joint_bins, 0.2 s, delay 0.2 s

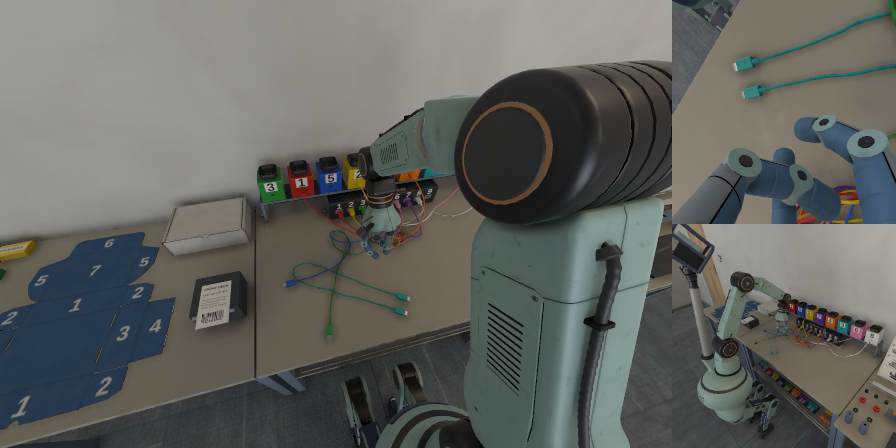R joints 0 16 103 -3 72 -9, 363 -14 131, -37 -5 -93, 91 17 -38, 26, tips 0 28 102, 15 9 147, -15 9 147. Torso joints 146. Base. Camera 60 192 644, 64 -16 -75, -24 -97 0

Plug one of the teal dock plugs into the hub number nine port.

107 121 156 104 105 111 46 128 128 128 128 128 128 128 128 128 128 128 128 128
